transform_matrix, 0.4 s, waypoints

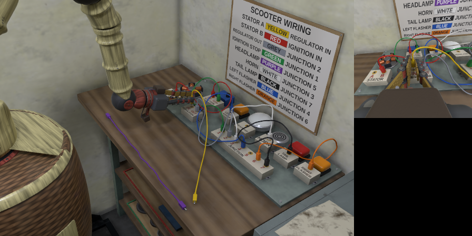R 106 -743 85, -19 -93 -30, -98 21 -4, 11. Base. Camera -707 133 806, 58 -59 -56, -71 -71 0
matrix: -0.101 -0.976 -0.192 0.106 -0.289 0.214 -0.933 -0.743 0.952 -0.039 -0.304 0.085; gripper: 0.011
base: 0.000 0.000 0.000

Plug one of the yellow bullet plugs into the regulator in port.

matrix: -0.106 -0.976 -0.191 0.105 -0.297 0.214 -0.930 -0.742 0.949 -0.042 -0.313 0.070; gripper: 0.000
